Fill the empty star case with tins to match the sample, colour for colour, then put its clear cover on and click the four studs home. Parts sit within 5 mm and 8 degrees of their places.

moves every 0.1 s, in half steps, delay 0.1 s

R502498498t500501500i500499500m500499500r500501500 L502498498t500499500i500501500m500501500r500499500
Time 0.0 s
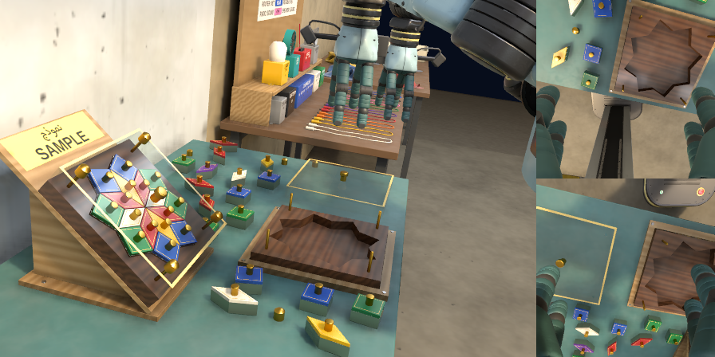C521 R573562534500600500496500400112t519434631i519566631m481566631r481434631e644502563 L537550465500600500504500600112t519566631i519434631m481434631r481566631e566508395

Rt500512500i500488500m500488500r500512500 L502502491500494500500t500488500i500512500m500512500r500488500
L502506481500486498500
Rt500511500i500489500m500489500r500511500e495524513 L502508479500484498500t500489500i500511500m500511500r500489500
R504498497t500510499i500490499m500490499r500510499e486560531 L501506484502488498500t500489500i500511500m500511500r500489500
Rt500511500i500490500m500490500r500510500e478592543 L502502491t500489500i500511500m500511500r500489500
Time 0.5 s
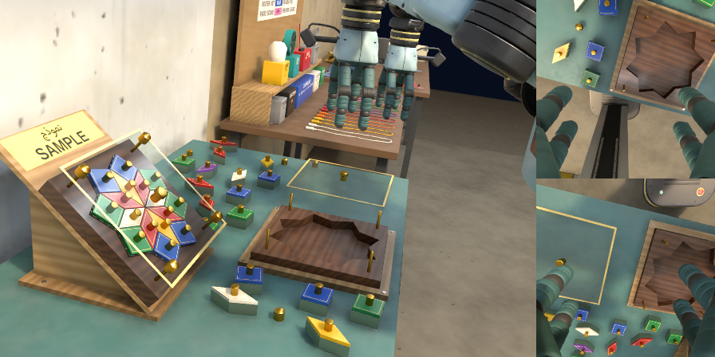C521 R573562534500600500496500400091t519447631i519554632m481554632r481446632e644503563 L537551463501600500498500600092t519554631i519446631m481446631r481554631e565508393

Rt500511500i500489500m500489500r500511500e472604542 Lt500489500i500511500m500511500r500489500
Rt500512500i500489500m500489500r500511500e466600533 Lt500489500i500511500m500511500r500489500
Rt500512500i500489500m500489500r500511500e466586523 Lt500489500i500511500m500511500r500489500
Rt500512500i500489500m500489500r500511500e471568516 Lt500489500i500511500m500511500r500489500
Rt500512500i500489500m500489500r500511500e473552509 Lt500488500i500511500m500511500r500489500
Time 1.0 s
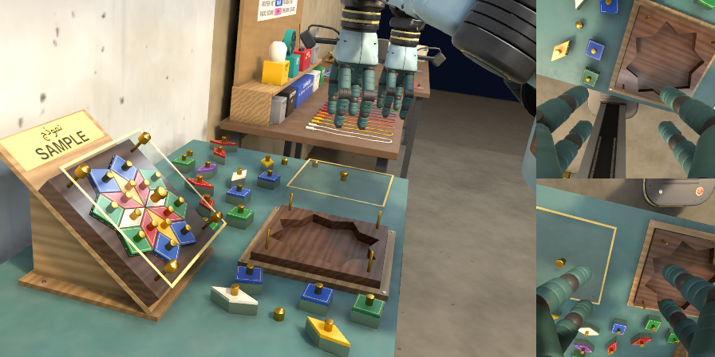C521 R573562534500600499495499400058t519464631i519539631m481539631r481461631e639522570 L537551463501600500496500600059t519536631i519461632m481461632r481539632e565508392

Rt500512500i500488500m500488500r500512500e481540508 Lt500488500i500512500m500512500r500488500
Rt500512500i500488500m500488500r500512500 Lt500487500i500512500m500512500r500488500
Rt500506500i500487500m500487500r500513500e487522505 Lt500494499i500513499m500513499r500487499
R497504486500496502500t500504500i500494500m500494500r500506500 L502502491500492498500t500495499i500506499m500506499r500494499
R487514464501490504500i500497499m500497499r500503499 L501510475499478496500t500499499
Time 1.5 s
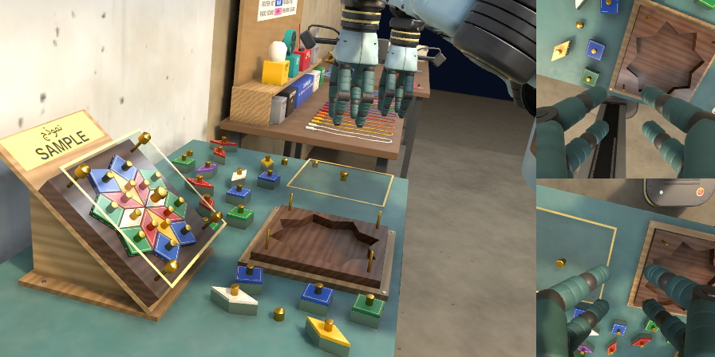C521 R573562534500600500496500400028t519480631i519524632m481524632r481476632e636529572 L537551463501600500496500600029t519521631i519476632m481476632r481524632e565508392

R475526436502480508500t500506499i500494498m500494498r500506498 L498516462501466494500t500494499i500507498m500507498r500493498
R463536408500472512500t500501500i500497500m500497500r500503500e420528496 L496522450501458494500t500499500i500503500m500503500r500497500
R455544389499466515500i500498500m500498500r500502500e404530491 L495522446503454493500t500494498i500510497m500510497r500490497e494502469
R453548379497464515500 L497522445503452493500t500502501i500499501m500499501r500501501e498508447
R453550379497464517500e392536471 L498522447502452491500
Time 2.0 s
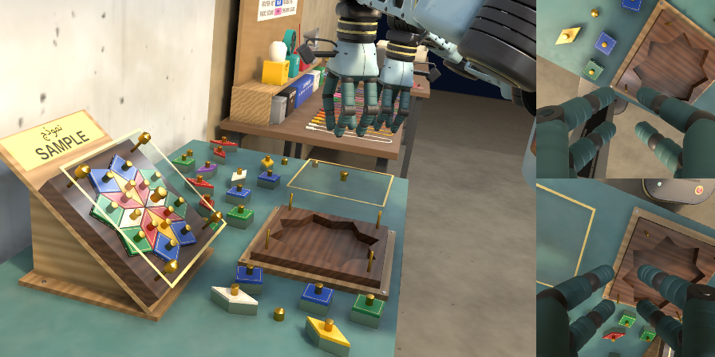C521 R567568521495600500510500400019t519483631i519518631m481518631r481482631e623535571 L536555456505600501474500597018t519517630i519483630m481483630r481517630e564509385

R455548378495462517500e395538464 L498520447502452491500r500504502
R459550376493462518500 L495522446503452493500i500498501m500498501
R462550373493462516500 L495522446505452493500
R468550372491462516500 L495524444505454493500
R472550371491462516500 L495524444505454493500
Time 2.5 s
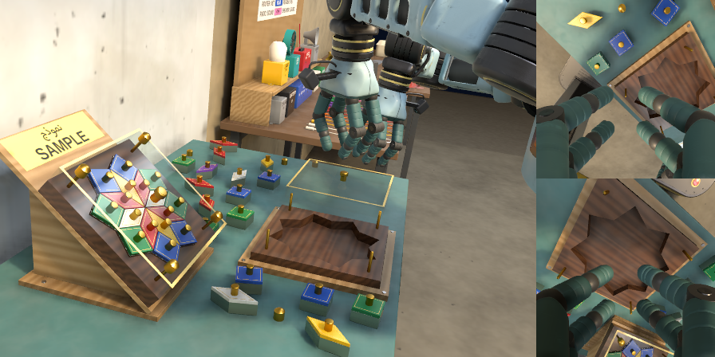C521 R557579496485599495536501407020t519482631i519518631m481518631r481482631e601543564 L535560446509599506443500582021t519519631i519482631m481482631r481519631e565511373

R478552370491462516500 L495522444505454495500
R484552371491462516500 L495522444505452495500
R490552369489462515500 L495522444507452494500
R496550370489462515500e447538429 L495522444507452494500
R500542390488468513500 L495522444507454496500
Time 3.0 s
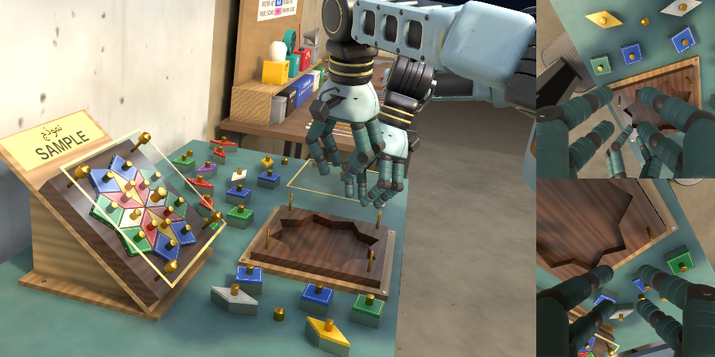C521 R552590469478596484559501420020t519482631i519518631m481518631r481482631e585552550 L534565434509599514418500558021t519519631i519481631m481481631r481519631e568514361

R502528428491478508500 L495522444505454497500
L495522444505454497500
L495522444507452496500
L493522444508452498500
L492524442508452498500
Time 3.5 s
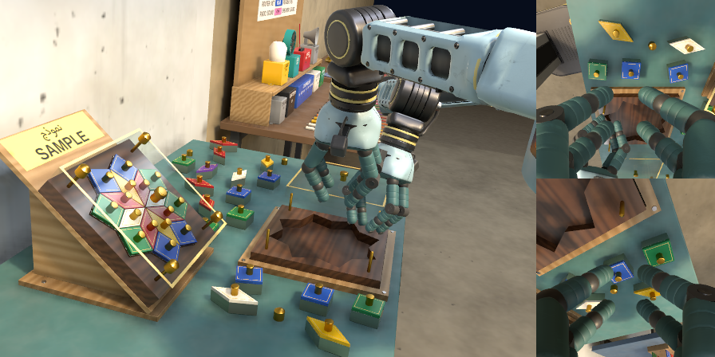C521 R552595455476594476571500429020t519482631i519518631m481518631r481482631e580556542 L532570422505597522403500524021t519519631i519481631m481481631r481519631e573517348

L494524442508454498500e535514452
L494522442508454498500e540510453
L494522442506454501500
L494522442506452501500
R502506481498494502500 L496522442506452501500
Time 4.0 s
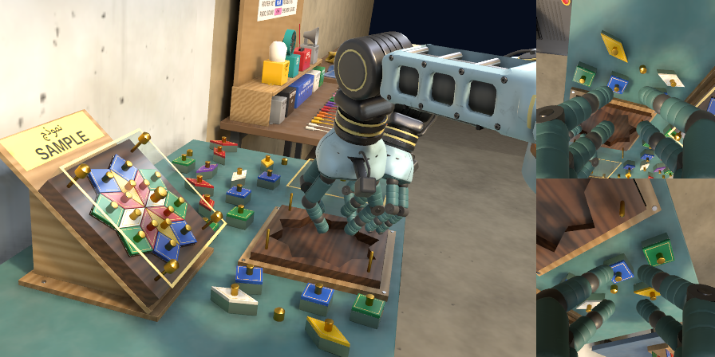C521 R552595455476594476571500429020t519482631i519518631m481518631r481482631e580556542 L530575411498596528400500493021t519519631i519481631m481481631r481519631e581520337

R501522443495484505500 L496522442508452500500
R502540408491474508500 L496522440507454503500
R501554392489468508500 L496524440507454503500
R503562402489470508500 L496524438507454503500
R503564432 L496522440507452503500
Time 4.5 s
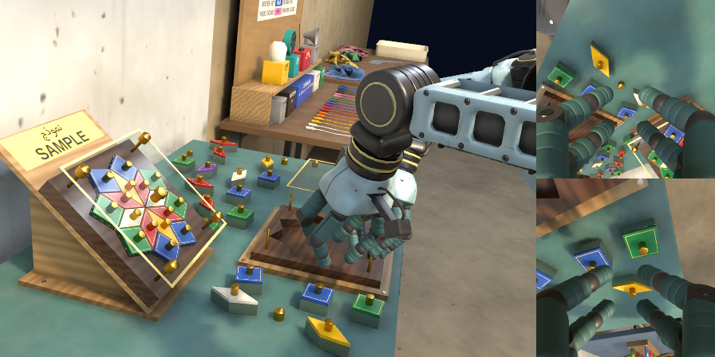C521 R552601443477592470579500438020t519482631i519518631m481518631r481482631e577560534 L528579398487594530408500460021t519519631i519481631m481481631r481519631e591525328

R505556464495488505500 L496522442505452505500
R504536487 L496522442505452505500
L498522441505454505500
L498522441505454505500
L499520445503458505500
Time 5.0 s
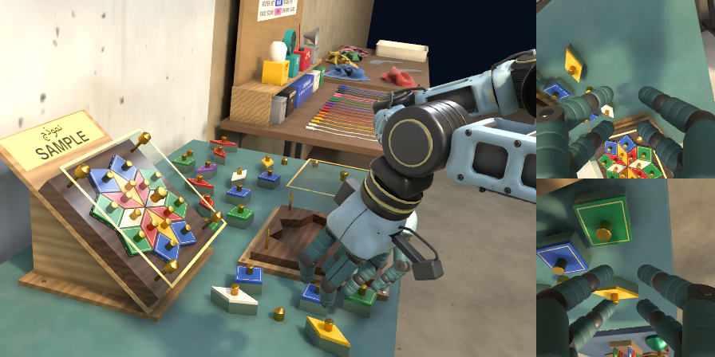C521 R552610433477591465584500446020t519482631i519518631m481518631r481482631e576565528 L527585384473592528429500429021t519519631i519481631m481481631r481519631e601529322

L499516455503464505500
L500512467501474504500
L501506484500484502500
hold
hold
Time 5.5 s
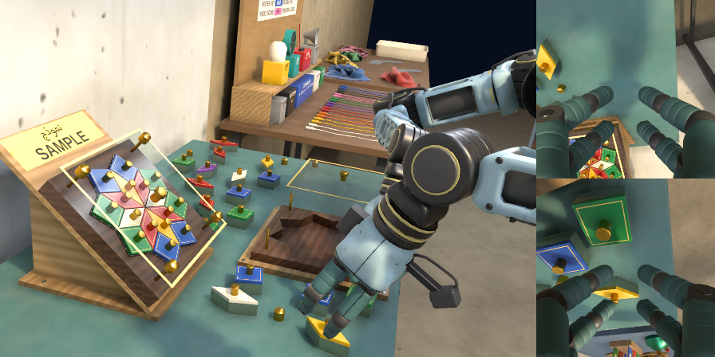C521 R552611433477591465584500446020t519482631i519518631m481518631r481482631e576565528 L526588376465591523446500416021t519519631i519481631m481481631r481519631e608533320

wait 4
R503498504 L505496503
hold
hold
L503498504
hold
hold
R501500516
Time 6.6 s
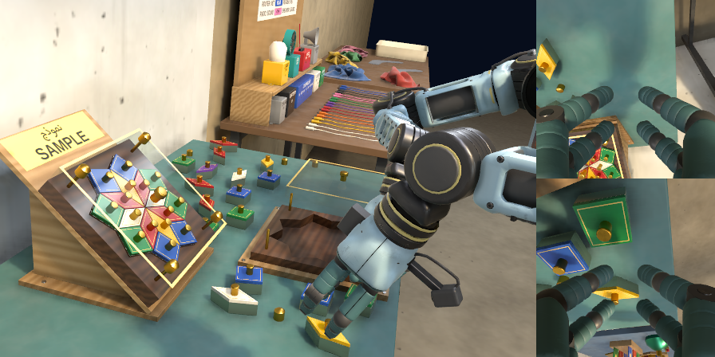C521 R552610433477591465584500446020t519482631i519518631m481518631r481482631e576565528 L526588376465591522446500416021t519519631i519481631m481481631r481519631e608533320

R500498529e507490525
R498498539e511488534
R498498539
R497500527
hold
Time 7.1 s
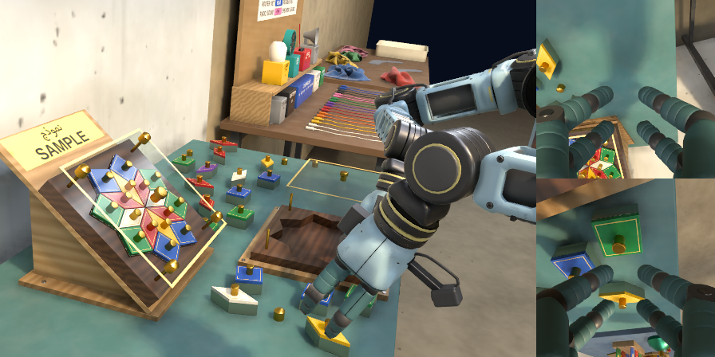C521 R551610438477591465584500446020t519482631i519518631m481518631r481482631e578564533 L526588376465591523446500416021t519519631i519481631m481481631r481519631e608533320

hold
hold
hold
hold
R503514504
R503530504
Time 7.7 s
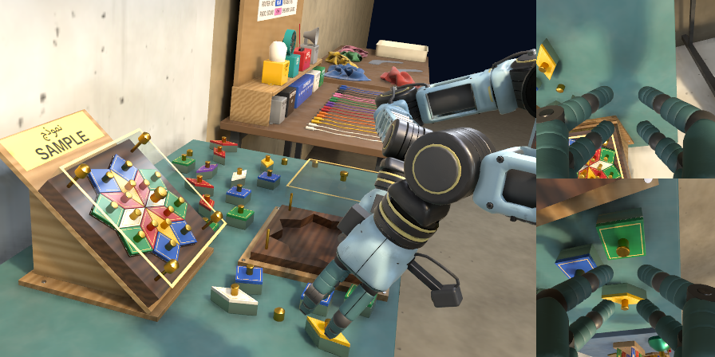C521 R551610440477591465584500446020t519482631i519518631m481518631r481482631e579564534 L526588376465591523446500416021t519519631i519481631m481481631r481519631e608533320

R501542506
R501542506
R501530504
R503516504
hold
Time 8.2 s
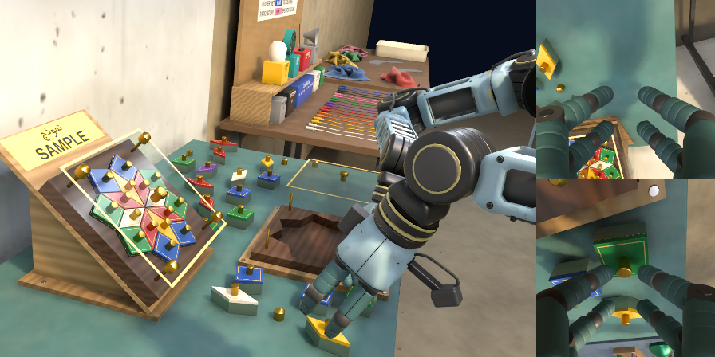C521 R551618440477591465584500446020t519482631i519518631m481518631r481482631e580566535 L526588376465591522446500416021t519519631i519481631m481481631r481519631e608533320

Rt500505500i500495500m500495500r500505500
hold
Rt500506500
Rt500502500
Rt500504498i500495498m500495498r500505498
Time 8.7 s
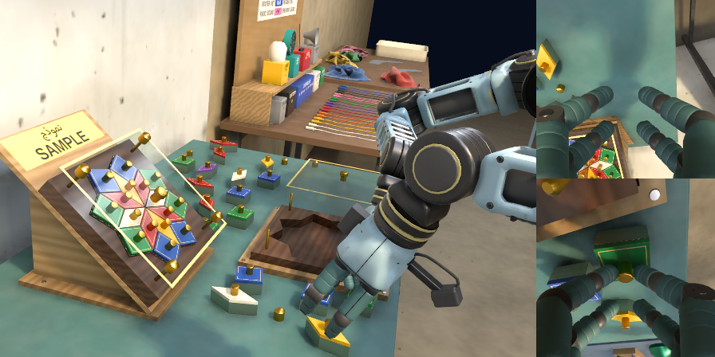C521 R551618440477591465584500446011t519487631i519514631m481514631r481486631e581567535 L526588376465591523446500416021t519519631i519481631m481481631r481519631e608533320

hold
R502494502i500494498
R502472502
R500444502t500503500
R500416502m500499500r500501500
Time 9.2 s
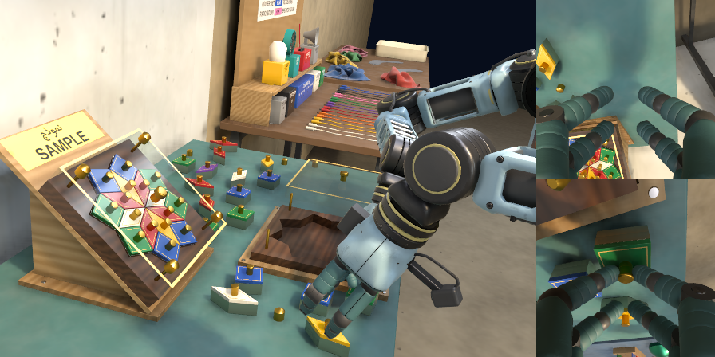C521 R551616440477591464584500446009t519488630i519513631m481510629r481490629e580566535 L526588376465591523446500416021t519519631i519481631m481481631r481519631e608533320

R498400509500502500500e480454504
R492404532500508500500
R482418563500514500500
R470448596500522500500
R465474617500526500500
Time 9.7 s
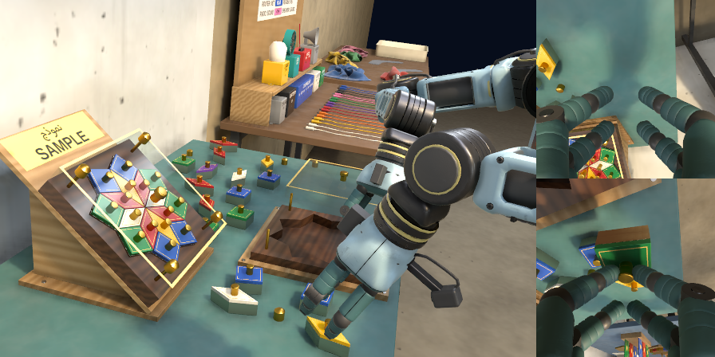C521 R549598446475590466581500442009t519488631i519513631m481509629r481491629e579559538 L526588376465591523446500416021t519519631i519481631m481481631r481519631e608533320

R463498628500530498500
R463514622500528498500
R474534591502522500500
R485556556
R495566524
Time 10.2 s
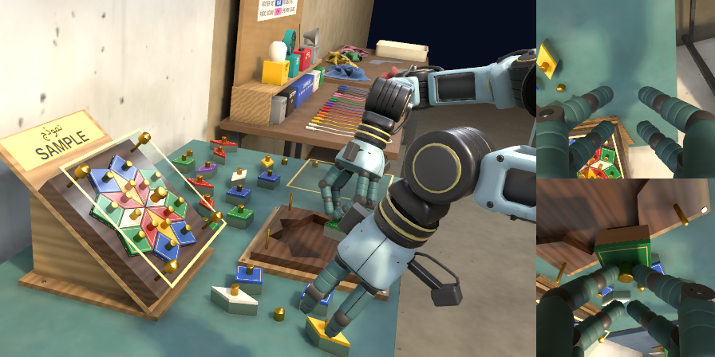C521 R541599469470591470570500428009t519488631i519513631m481509629r481491629e591555554 L526588376465591523446500416021t519519631i519481631m481481631r481519631e608533320

R500564508500502500500
R502542502
hold
hold
hold
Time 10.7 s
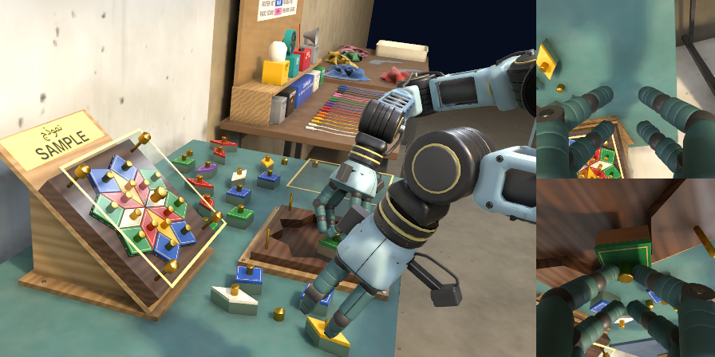C521 R541609471469591471569500427009t519488631i519513631m481509629r481491629e594559555 L526588376465591522446500416021t519519631i519481631m481481631r481519631e608533320

hold
R506504501501500504500
R508508500502500508500
R508510500
R506508501
R504508501
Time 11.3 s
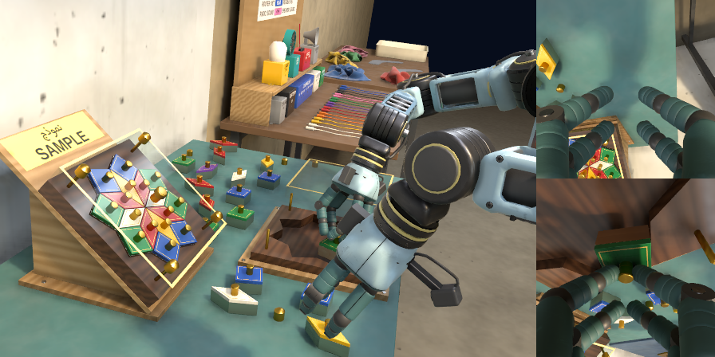C521 R542610471467590472568502427009t519488631i519513631m481509629r481491629e594559555 L526588376465591522446500416021t519519631i519481631m481481631r481519631e608533320

R502512500
R502520498e498502498
R503526495
R504524497
R504518499i500497499
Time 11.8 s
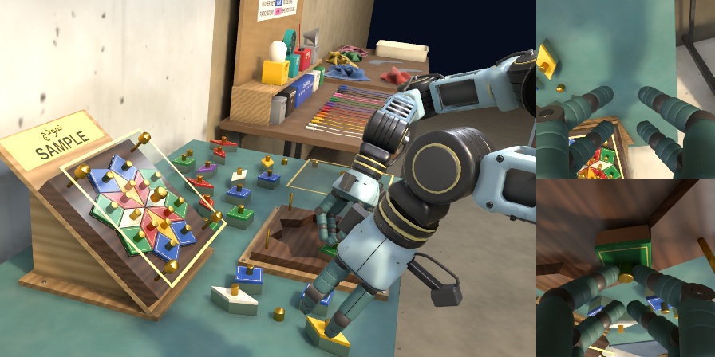C521 R542613470466590472568503427009t519488631i519513631m481509629r481491629e594560555 L526588376465591522446500416021t519519631i519481631m481481631r481519631e608533320

Rt500501500i500499500
Rt500499500i500501500m500501500r500499500
Rt500496500i500503500m500504500r500496500
Rt500495500i500505500m500506500r500494500
Rm500504500r500496500
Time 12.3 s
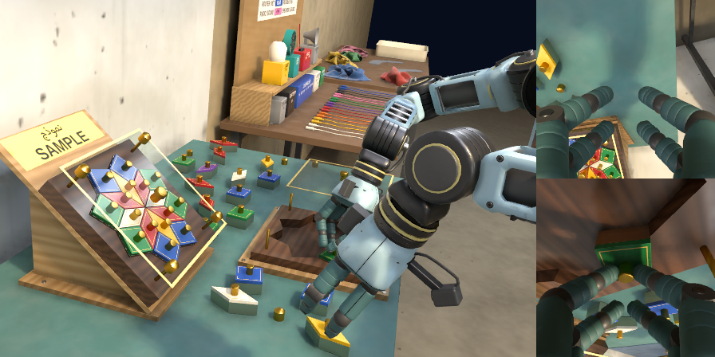C521 R542616470466590472568503427012t519486632i519515631m481510629r481490629e594561554 L526588376465591522446500416021t519519631i519481631m481481631r481519631e608533320

Rt500497500
Rm500501500r500499500
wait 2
R500472500
R499444494498498500500
R490426469498494500500i500499500m500502501r500498501
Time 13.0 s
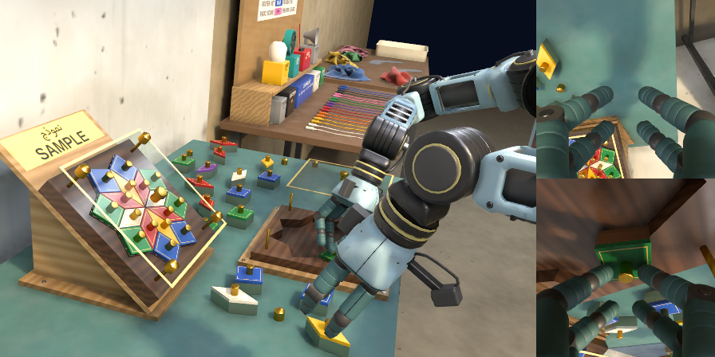C521 R542616470466590472568503427021t519482631i519518631m481514629r481486629e594561554 L526588376465591522446500416021t519519631i519481631m481481631r481519631e608533320

R480430441500490498500m500503501r500497501
R467452407501486496500i500499500m500504502
R460476384501484496500i500501500r500497501e415504401
R458496374499482496500i500501500
R461510377500484498500
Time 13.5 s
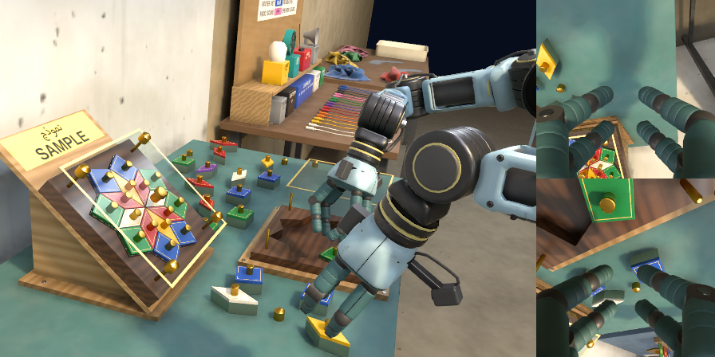C521 R537604457470590469573501432020t519482631i519518631m481517631r481483630e583559544 L526588376465591522446500416021t519519631i519481631m481481631r481519631e608532320

R471528408500488500500m500501500
R482542442500492500500
R493538475
hold
hold
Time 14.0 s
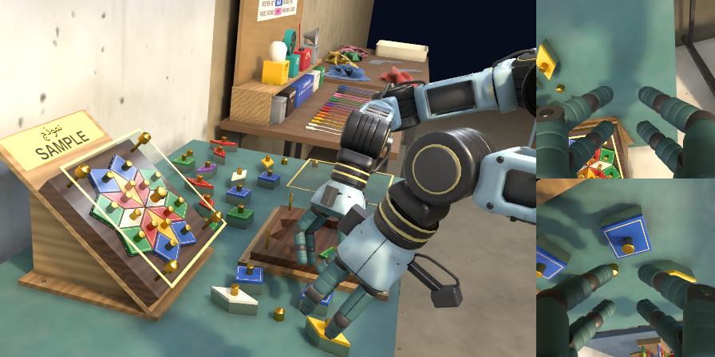C521 R531609439475591467579500439021t519482631i519519631m481518631r481482631e575562528 L526588376465591522446500416021t519519631i519481631m481481631r481519631e608532320

hold
hold
R504502499
R506506499
R506518499
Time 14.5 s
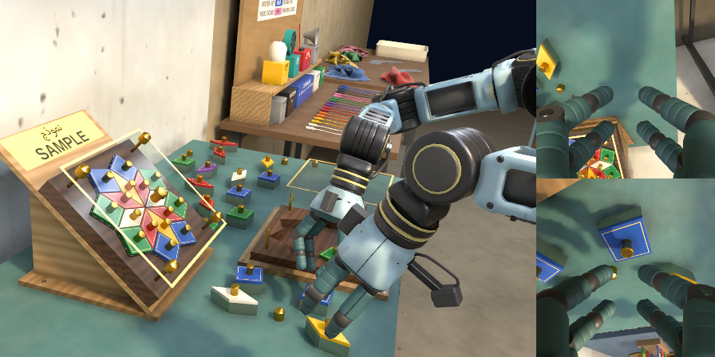C521 R531611438474591467579500439021t519482631i519519631m481519631r481482631e575562528 L526588376465591523446500416021t519519631i519481631m481481631r481519631e608532320

R504530501
R502540502
R502540502
R502528502
hold
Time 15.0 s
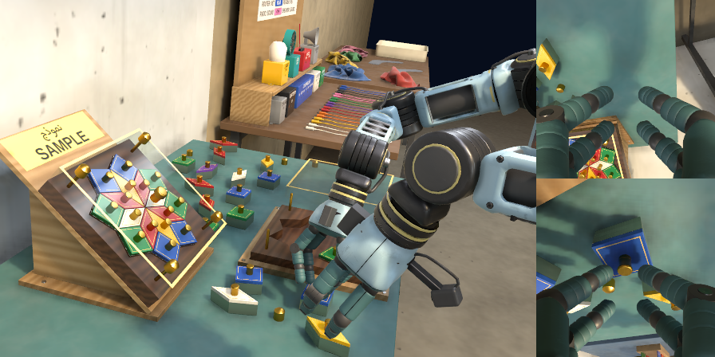C521 R531617438474591467579500439021t519482631i519519631m481519631r481482631e576565527 L526588376465591522446500416021t519519631i519481631m481481631r481519631e608532320

R502504502
Rt500506499i500495500m500495500r500504500
Rt500506500
R502500502m500495500
Rt500504500i500495500m500495500r500504500
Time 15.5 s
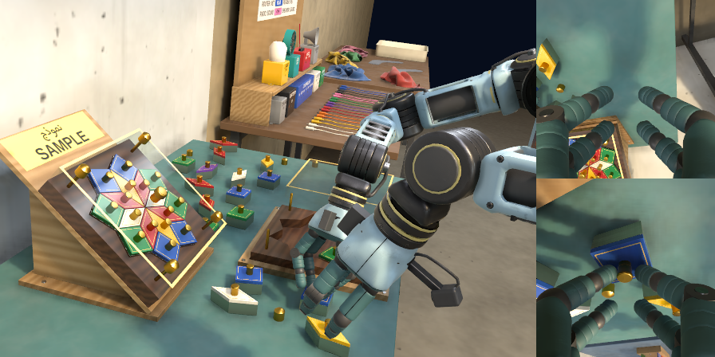C521 R531618438474591467579500439014t519485631i519516631m481516631r481484631e576566527 L526588376465591523446500416021t519519631i519481631m481481631r481519631e608532320

Rt500502499i500498499m500497499r500502499
Rt500503498i500496498m500496498r500503499
R502496502t500505498i500494498m500496498r500504499
R502472502t500504499
R502442502
R503412504
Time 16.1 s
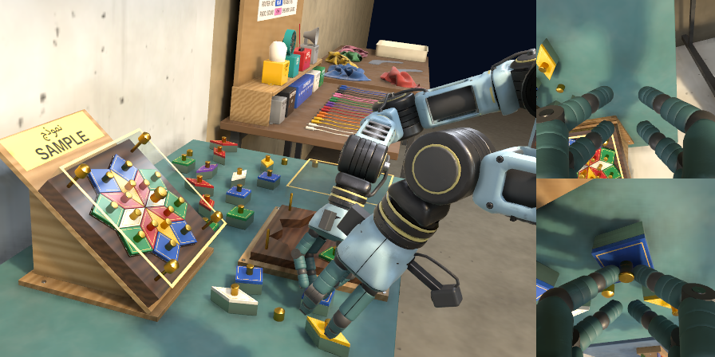C521 R531618438474591467579500439009t518488631i519514631m481509629r481490630e576566527 L526588376465591523446500416021t519519631i519481631m481481631r481519631e608532320

R506396507500498500500
R520402531500490500500e497456535
R538418558500480500500
R556448587500470500500
R568474607500464500500
